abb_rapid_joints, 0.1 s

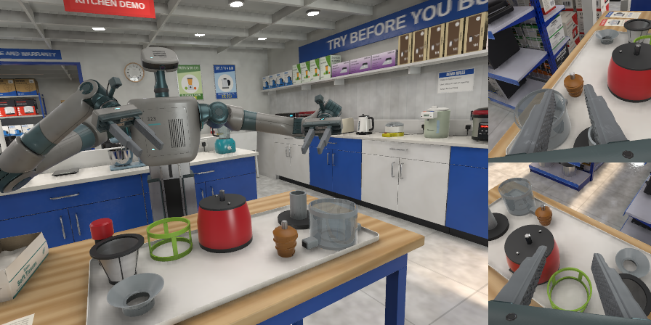R joints 68 36 -42 133 -116 88 44, 583 -68 305, 57 54 -62, 63 -77 -10, 62. L joints 16 76 -3 104 -62 53 -44, 610 428 250, 59 -68 -44, -76 -65 -2, 40. Torso joints 718. Camera 1389 -41 390, -94 29 -19, 30 95 -7
T_ROB_R: MoveAbsJ [67.7,36.1,-41.8,132.8,-116.0,87.9,44.2], vmax, fine, tool0;
T_ROB_R: g_MoveTo 62.5;
T_ROB_L: MoveAbsJ [16.1,75.8,-3.2,103.9,-61.8,53.2,-43.5], vmax, fine, tool0;
T_ROB_L: g_MoveTo 40.3;
Set_torso [717.5];

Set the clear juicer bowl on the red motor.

T_ROB_R: MoveAbsJ [66.7,34.9,-46.4,129.4,-115.6,89.7,40.2], vmax, fine, tool0;
T_ROB_R: g_MoveTo 61.0;
T_ROB_L: MoveAbsJ [29.2,69.9,-13.4,99.3,-74.9,57.0,-34.3], vmax, fine, tool0;
T_ROB_L: g_MoveTo 38.8;
